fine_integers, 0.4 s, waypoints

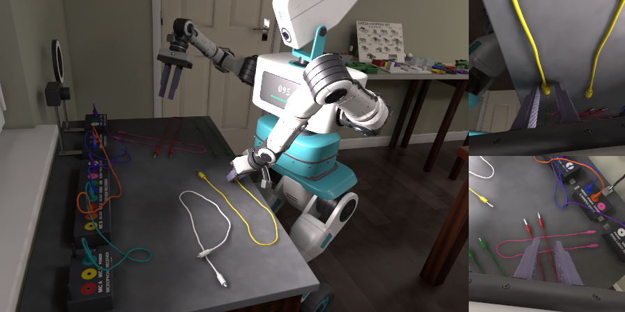R 295 -441 922, 38 17 -91, 42 -91 1, 30. L 246 -71 737, -13 -66 -74, 98 -19 0, 30. Base. Camera 961 666 1370, -61 -64 -47, -75 65 9
29548,-44108,92192,-29187,-6488,-6449,2955,24630,-7124,73697,19874,16343,-7646,2970,0,0,0

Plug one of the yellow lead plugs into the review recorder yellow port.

29557,-44107,92195,-29182,-6481,-6445,2955,24613,-7107,73648,19947,16312,-7648,0,-5,-1,-2
